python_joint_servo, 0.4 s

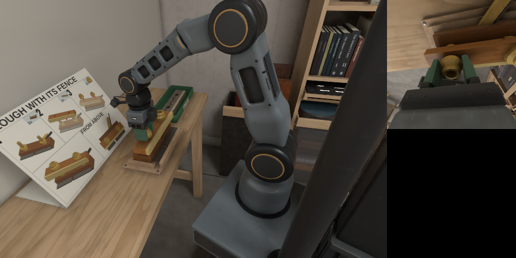R joints -8 15 111 0 54 166, 465 54 124, 0 0 -100, 37 -93 0, 43. Torso joints 476. Base. Camera -30 461 580, 47 -66 -59, -82 -57 -2
arm.servo_j([-0.133, 0.264, 1.942, -0.002, 0.937, 2.895])
arm.gripper.move(0.043)
torso.move(0.476)
base.move(0.000, 0.000, 0.000)

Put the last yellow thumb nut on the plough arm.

arm.servo_j([-0.131, 0.269, 1.938, 0.002, 0.942, 2.640])
arm.gripper.move(0.053)
